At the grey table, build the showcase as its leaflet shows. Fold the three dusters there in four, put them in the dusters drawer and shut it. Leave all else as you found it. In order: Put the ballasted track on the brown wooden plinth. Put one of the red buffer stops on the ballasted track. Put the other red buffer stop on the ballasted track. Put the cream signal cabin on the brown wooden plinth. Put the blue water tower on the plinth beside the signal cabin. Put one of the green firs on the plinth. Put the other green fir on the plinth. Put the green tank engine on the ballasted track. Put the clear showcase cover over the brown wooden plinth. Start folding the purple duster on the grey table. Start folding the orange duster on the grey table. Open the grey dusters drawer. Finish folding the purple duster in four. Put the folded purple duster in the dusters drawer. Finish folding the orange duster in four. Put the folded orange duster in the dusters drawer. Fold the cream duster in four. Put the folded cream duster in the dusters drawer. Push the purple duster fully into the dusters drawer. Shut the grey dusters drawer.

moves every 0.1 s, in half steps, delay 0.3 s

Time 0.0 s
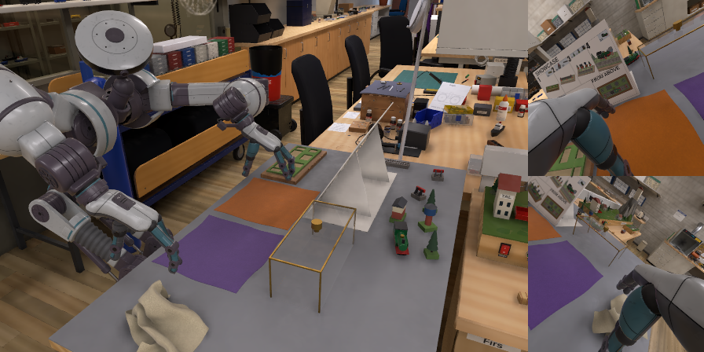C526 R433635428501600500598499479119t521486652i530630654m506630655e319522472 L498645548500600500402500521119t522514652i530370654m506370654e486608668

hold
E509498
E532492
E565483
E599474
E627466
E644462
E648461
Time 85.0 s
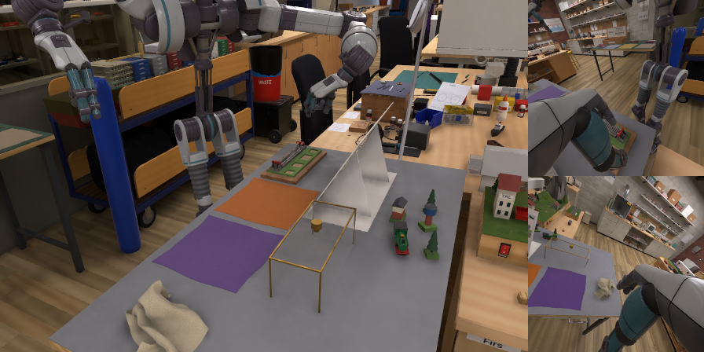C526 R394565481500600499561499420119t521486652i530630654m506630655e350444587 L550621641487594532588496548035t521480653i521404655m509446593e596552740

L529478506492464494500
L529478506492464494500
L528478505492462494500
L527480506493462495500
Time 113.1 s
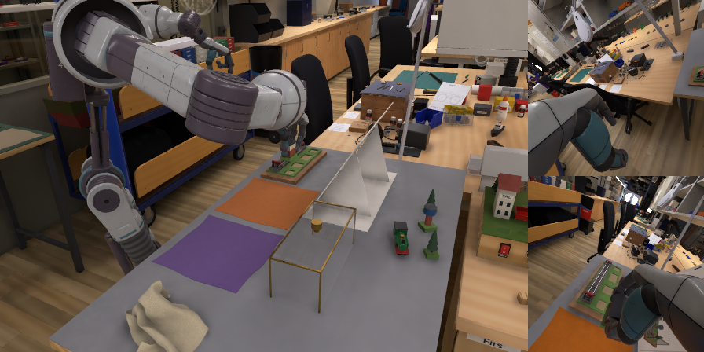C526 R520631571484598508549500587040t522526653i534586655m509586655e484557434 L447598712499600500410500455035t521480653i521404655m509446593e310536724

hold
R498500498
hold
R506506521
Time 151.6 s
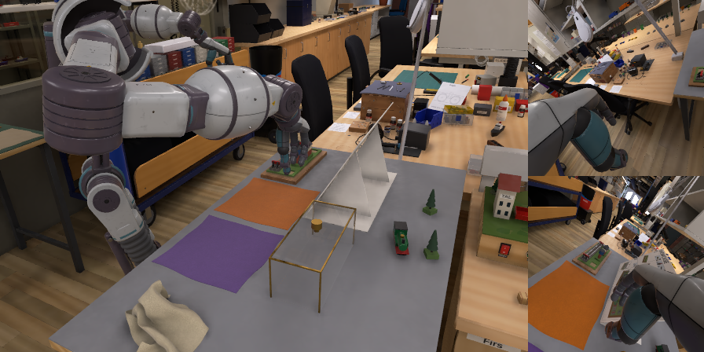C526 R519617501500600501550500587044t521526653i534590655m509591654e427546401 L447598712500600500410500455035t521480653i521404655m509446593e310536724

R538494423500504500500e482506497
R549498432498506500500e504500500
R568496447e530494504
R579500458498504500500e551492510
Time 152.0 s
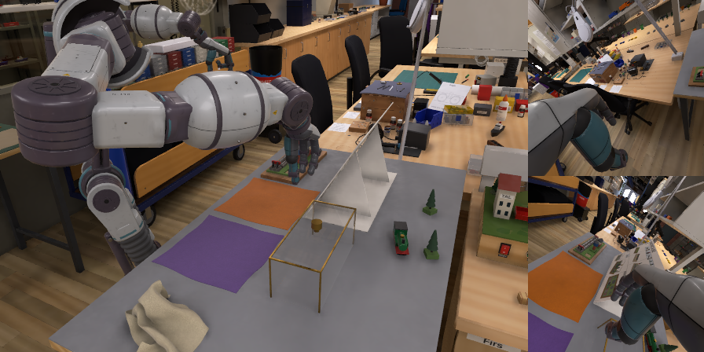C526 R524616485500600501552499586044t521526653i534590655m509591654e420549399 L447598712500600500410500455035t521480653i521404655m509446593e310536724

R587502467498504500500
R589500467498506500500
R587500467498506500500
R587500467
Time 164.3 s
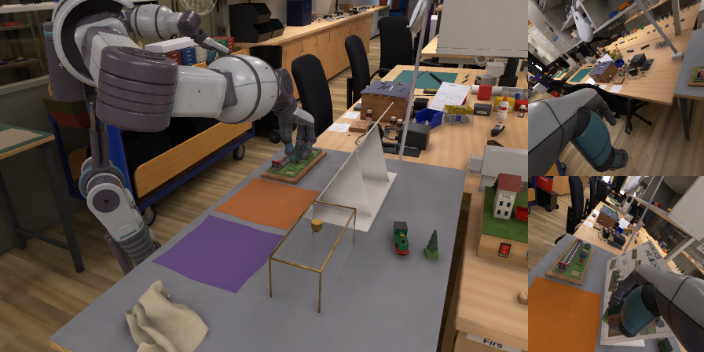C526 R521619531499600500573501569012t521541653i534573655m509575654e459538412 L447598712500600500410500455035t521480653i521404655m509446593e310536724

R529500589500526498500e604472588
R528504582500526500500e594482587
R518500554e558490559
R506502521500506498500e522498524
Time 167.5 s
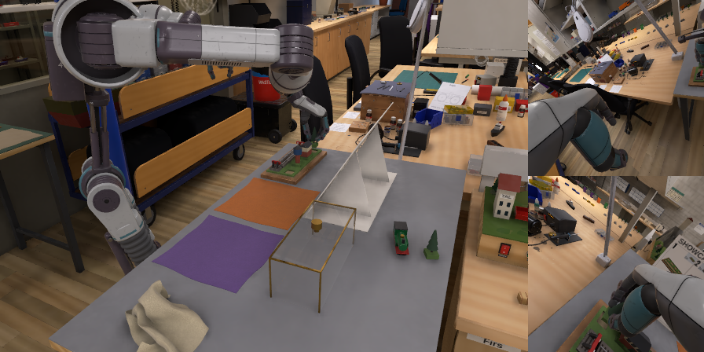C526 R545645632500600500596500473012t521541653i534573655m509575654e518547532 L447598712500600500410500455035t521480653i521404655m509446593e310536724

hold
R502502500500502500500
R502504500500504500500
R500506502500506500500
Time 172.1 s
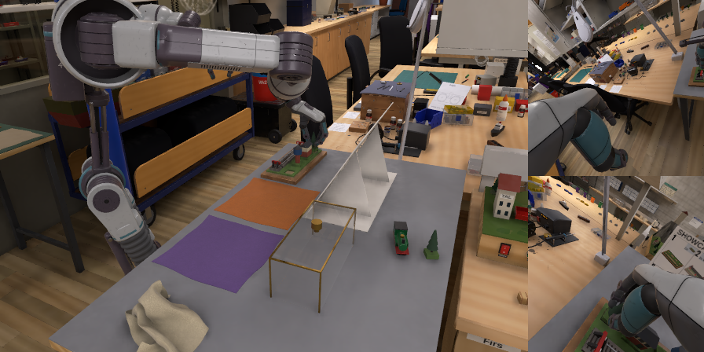C526 R544648632502600506595499468012t521540653i534572655m509575655e517550531 L447598712500600500410500455035t521480653i521404655m509446593e310536724

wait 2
R500502500
R500504500
R500506500
hold
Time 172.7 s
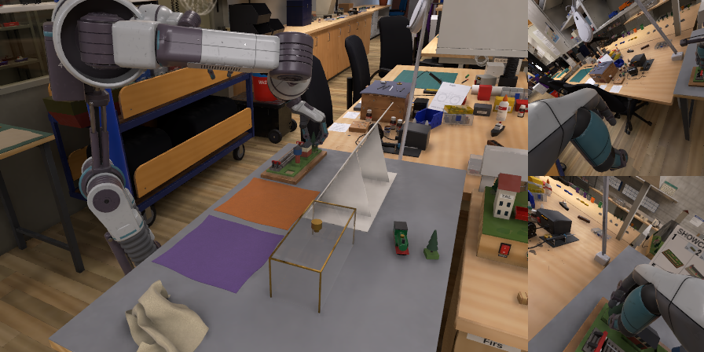C526 R544648632502600506595500468012t521540653i534572655m509575655e517550531 L447598712500600500410500455035t521480653i521404655m509446593e310536724

R500504500
R498504500
R498506500
hold
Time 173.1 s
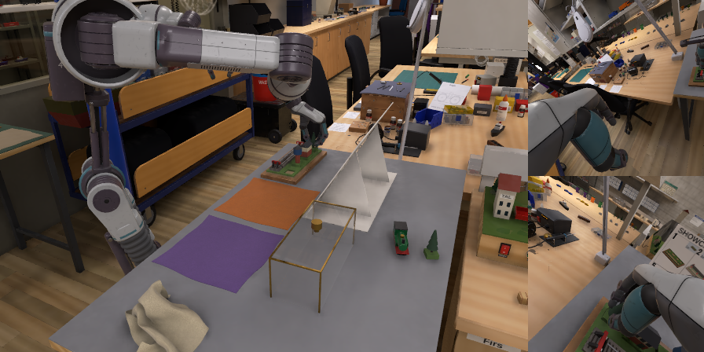C526 R544649632502600506595500468012t521540653i534572655m509575655e517551531 L447598712500600500410500455035t521480653i521404655m509446593e310536724

R500504502
hold
R500504500
R500500500t502505499m500498499
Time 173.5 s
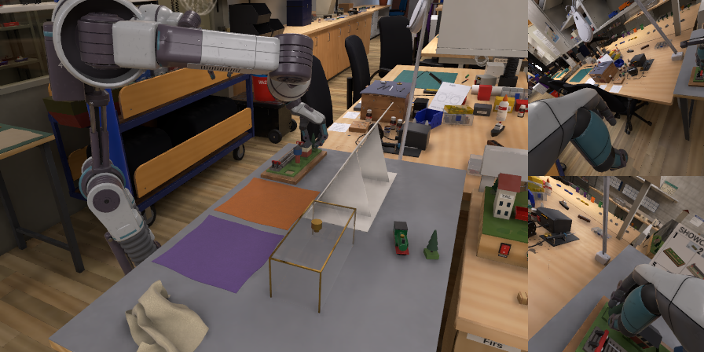C526 R544650632502600506595500468012t521540653i534572655m509575655e517552531 L447598712500600500410500455035t521480653i521404655m509446593e310536724

hold
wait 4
Rt501502500i499498500m500499500
Rt499500500i500499500m500499500
Rt500499500i500501500m500501500
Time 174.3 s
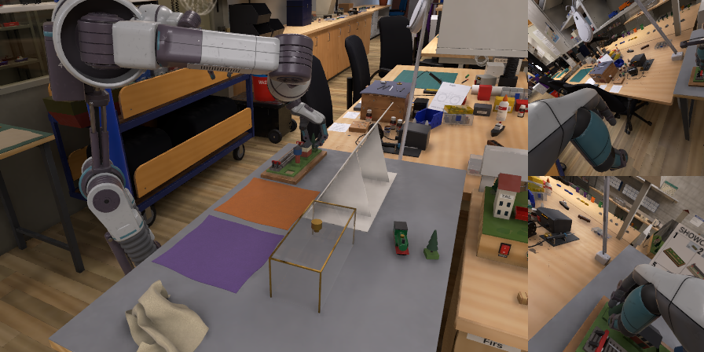C526 R544650632502600506595500468014t521539654i534573655m509576654e517552531 L447598712500600500410500455035t521480653i521404655m509446593e310536724

hold
Rt501499500i500502500m500502500
Rt500499500m500502500
Rt500498500i500502500m500502500
Rt500499500
hold
Rt500501500i500503500m500499500
Rt500499500i500505500m500502500
R500498500t500498500
R500496500
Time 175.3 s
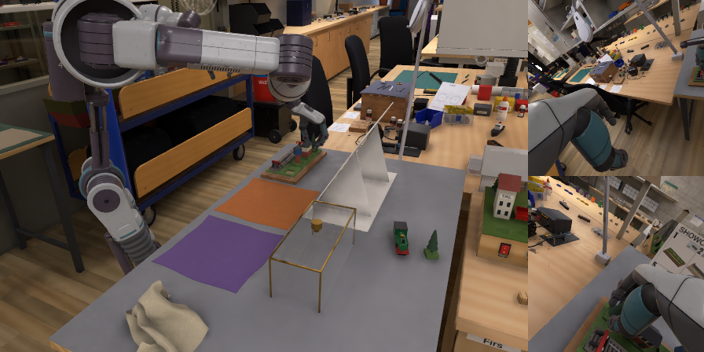C526 R544650632502600506595500468019t521538654i534576655m509578654e517552531 L447598712500600500410500455035t521480653i521404655m509446593e310536724

R500494500t500497500i499503500m500503500
R500486500
R500472500
R500456500
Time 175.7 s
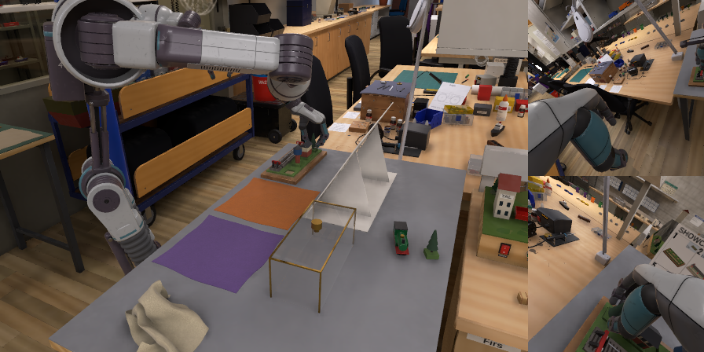C526 R544649632502600506595500468025t521535654i534581655m509581654e517551531 L447598712500600500410500455035t521480653i521404655m509446593e310536724

R500444500e505466490
R500440500e505462490
R502442500e503466492
R498460500
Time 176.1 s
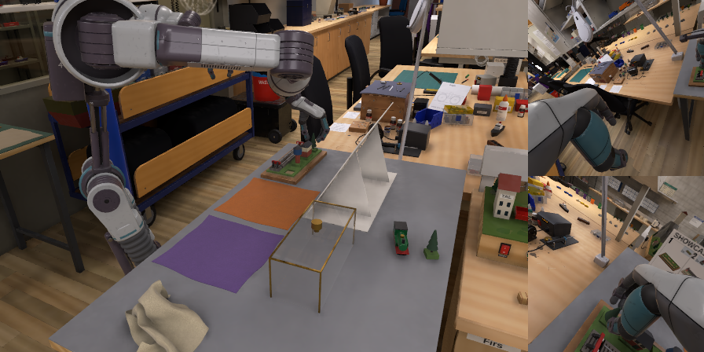C526 R544641632502600506595500468027t521534654i533582655m509582654e518547529 L447598712500600500410500455035t521480653i521404655m509446593e310536724

R500480500
hold
hold
hold
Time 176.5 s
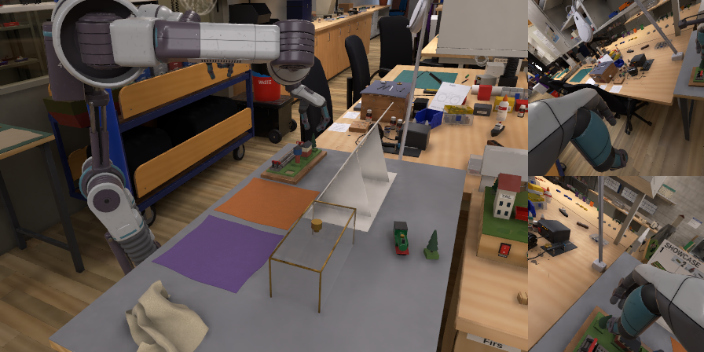C526 R544632632502600506595500468027t521534654i533582655m509582654e518542528 L447598712500600500410500455035t521480653i521404655m509446593e310536724

hold
R493496485498494500500
R487490467498488500500
R478484446496484500500t501499500i500501500m500501500
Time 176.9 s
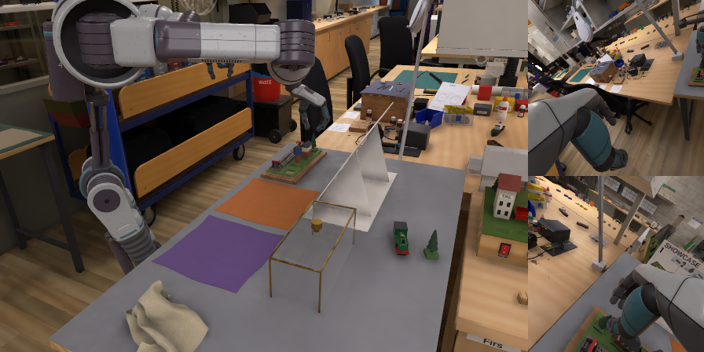C526 R544632632502600506595500468027t521534654i533582655m509582654e518542528 L447598712500600500410500455035t521480653i521404655m509446593e310536724

R473480432496480502500e504472426
R468478421494476502500t500497500i500503500m500503500e501466414
R468476417494474504500t500499500i500500499m500501500e497468406
R469480413494472504500t500496500i500503500m500503500e492474397
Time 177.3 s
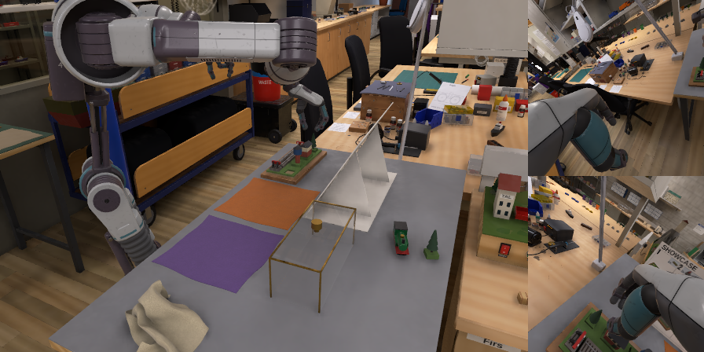C526 R540630622502600504598499478029t521534654i533583655m509583654e519539517 L447598712500600500410500455035t521480653i521404655m509446593e310536724

R469486411496470502500t500499500i500501500m500501500e487478389
R473488408498470502500t500497500i500504500m500503500e477482382
R475492406500470502500t500499500i500501500m500501500e469486377
R475494406500470502500t500497500i500503500m500503500e462488373
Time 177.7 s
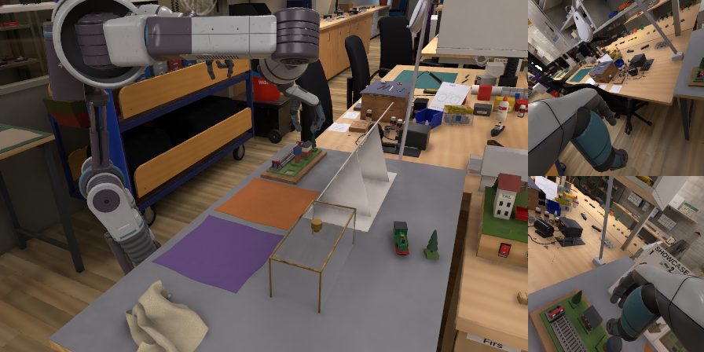C526 R533625602501600500600499501034t521531654i533585655m509586654e518533497 L447598712500600500410500455035t521480653i521404655m509446593e310536724

R473496406500470502500t500499500i500501500m500501500e456494374
R475492408500470502500t500497500i500503500m500502500e446494371
R477494408500468502500t500499500i500501500e436498373
R477494408500468502500t500497500i500502500m500502500e425500374
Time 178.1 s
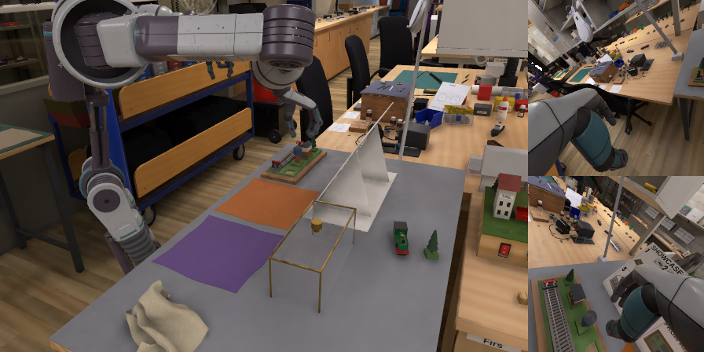C526 R528624585501600500598499520039t521529654i533588655m509588654e510531471 L447598712500600500410500456035t521480653i521404655m509446593e310536724

R475494408502470502500t500499500i500501500m500501500e417504375
R475494408502470502500t500497500i500502500m500502500e409506379
R473496408500470502500t501499500i500501500m500501500
R475492408500470500500t501497500i500502500m500503500
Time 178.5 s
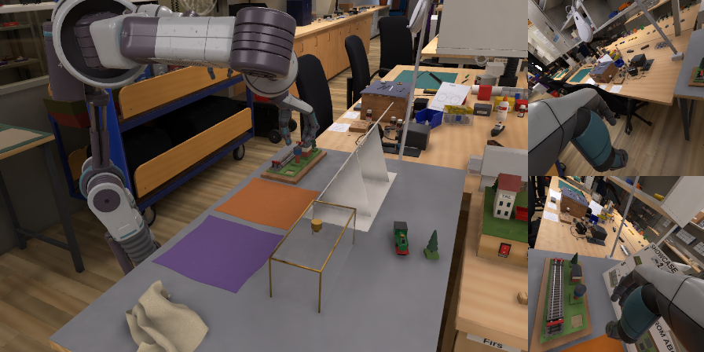C526 R523622566501600500591499541042t521527653i533590655m509590655e496531445 L447598712500600500410500456035t521480653i521404655m509446593e310536724

R477492408500470500500t500499500i500501500m500501500
R481494406500470502500t500497500i500502500m500502500
R489492407500474502500t500498500
R499490406500484502500
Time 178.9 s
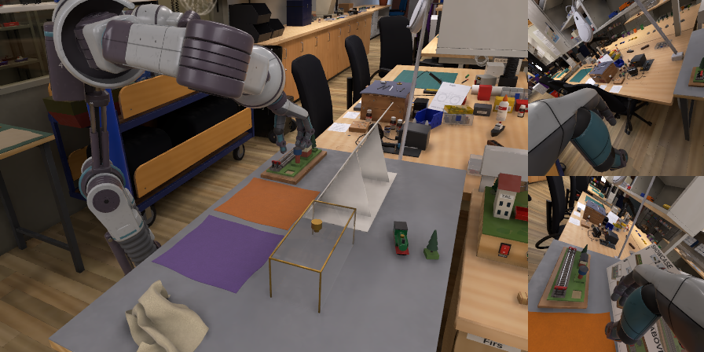C526 R517621545501600500578499562047t521524653i533592655m509592655e474534422 L447598712500600500410500455035t521480653i521404655m509446593e310536724

R507490406500492502500
R513488407500496500500
R515488407500496500500e406528465
R515488405500496500500
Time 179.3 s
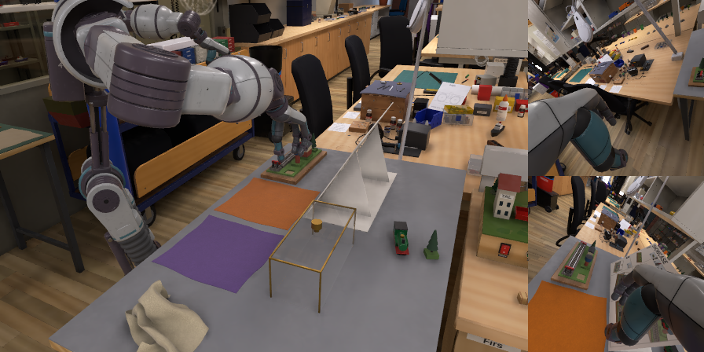C526 R517619526500600501571499570049t521523653i533593655m509593655e450540408 L447598712500600500410500455035t521480653i521404655m509446593e310536724

R515488407500496502500
R515490405498496502500
R515488407498496500500e433514485
R515488407500496500500e439518489
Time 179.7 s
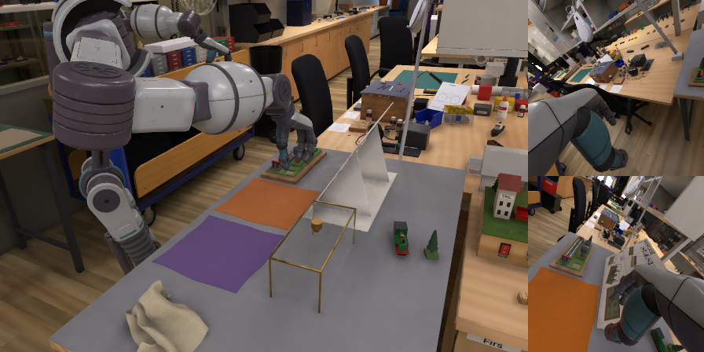C526 R520616506500600501569499572050t521523653i533593655m509593655e431545401 L447598712500600500410500455035t521480653i521404655m509446593e310536724

R517490409500496500500e448516492
R527492414e472510498
R540494423e490504499
R559496438498506502500e520498504
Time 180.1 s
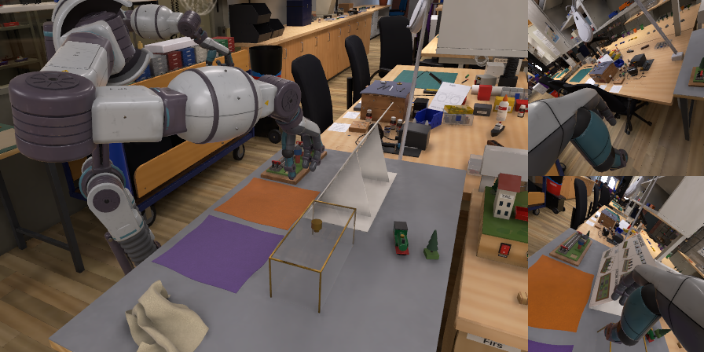C526 R523614489500600501567499574050t521523653i533593655m509593655e418548399 L447598712500600500410500455035t521480653i521404655m509446593e310536724

R576500452498510500500e538492505
R585500460498512500500e552490508
R587502461498512500500e557488510
R587504461498514500500e559486513
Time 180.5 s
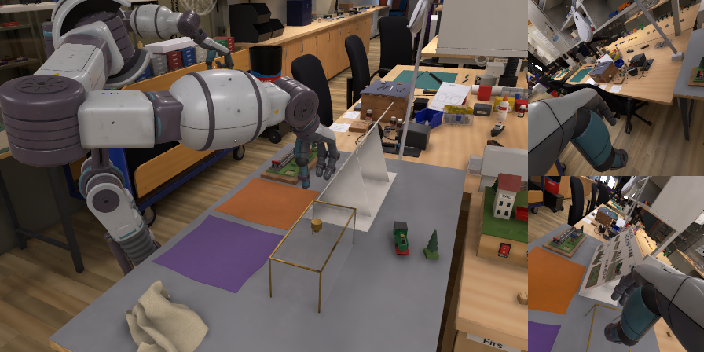C526 R536613475500600501570499571050t521523653i533593655m509593655e421548399 L447598712500600500410500455035t521480653i521404655m509446593e310536724

R589504461500514498500e559486515
R589504463500512498500e561486517
R589502463498512498500
R589506467498514498500
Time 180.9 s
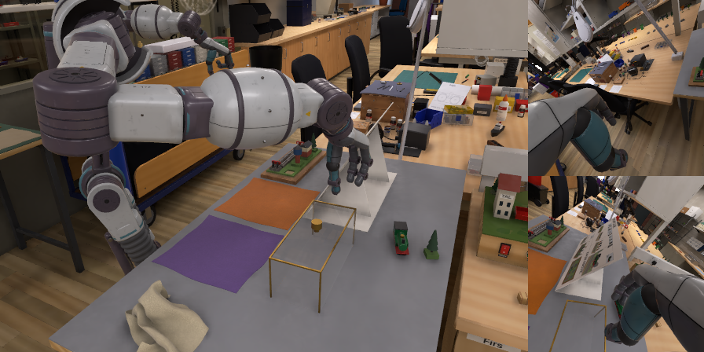C526 R554614467500600501576499565050t521523653i533593655m509593655e433545402 L447598712500600500410500455035t521480653i521404655m509446593e310536724

R586514475498514500500
R585524487498518500500
R584534498498522498500
R584542506498524498500
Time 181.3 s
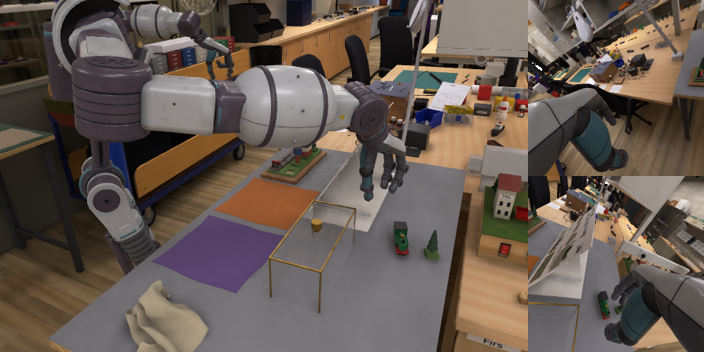C526 R572616460499600501582500557050t521523653i533593655m509593655e446541406 L447598712500600500410500455035t521480653i521404655m509446593e310536724

R579542510498522498500
R552528508498514498500
R520512504
hold
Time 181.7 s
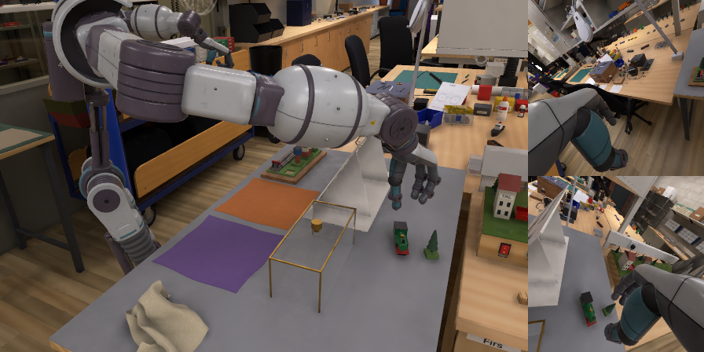C526 R587623461499600501589500545050t521523653i533593655m509593655e462537414 L447598712500600500410500455035t521480653i521404655m509446593e310536724

hold
hold
hold
R502504502
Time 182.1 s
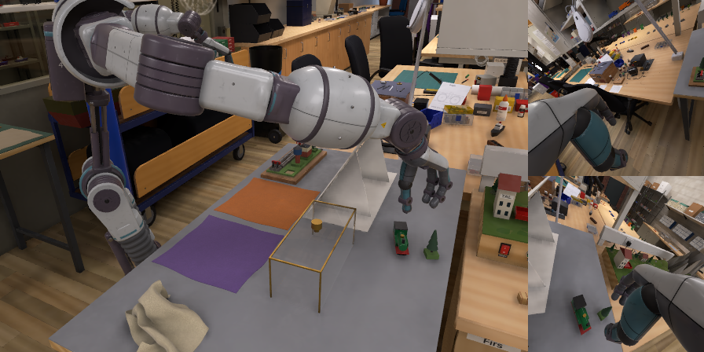C526 R590624461500600500590500543050t521523653i533593655m509593655e464536416 L447598712500600500410500455035t521480653i521404655m509446593e310536724

hold
hold
hold
R532520504500510500500
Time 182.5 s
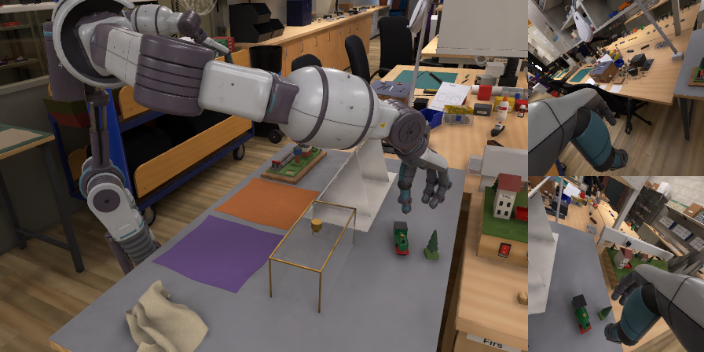C526 R590624462500600500590500543050t521523653i533593655m509593655e464536416 L447598712500600500410500455035t521480653i521404655m509446593e310536724

R562540509500518500500
R569554511500518500500
R557556510500512500500
R534552507
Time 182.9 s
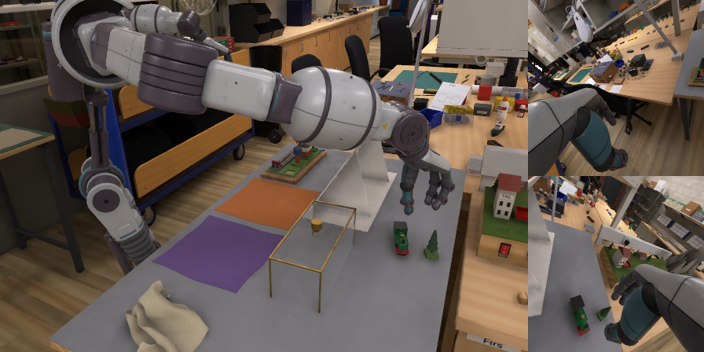C526 R595628462500600501593500538050t521523653i533593655m509593655e470536420 L446598711500600500410500455035t521480653i521404655m509446593e310536724

R516542503498504498500
R504524498
R500508500500500498500
hold
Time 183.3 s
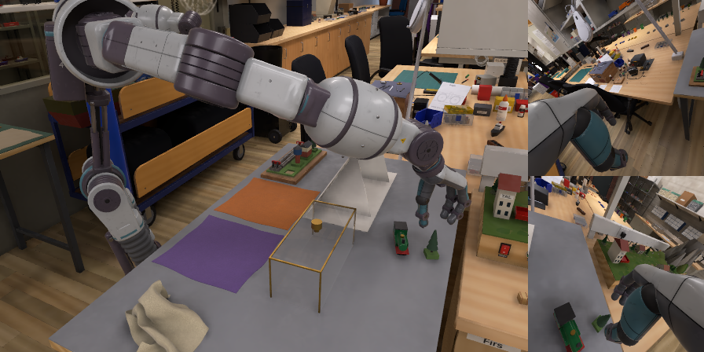C526 R604639464499600500595500532050t521523653i533593655m509593655e480537427 L447598712499600500410500455035t521480653i521404655m509446593e310536724

hold
R502508500t500501500i500499500m500499500
R502516500t500502500i500498500m500498500
R500526500t500504500
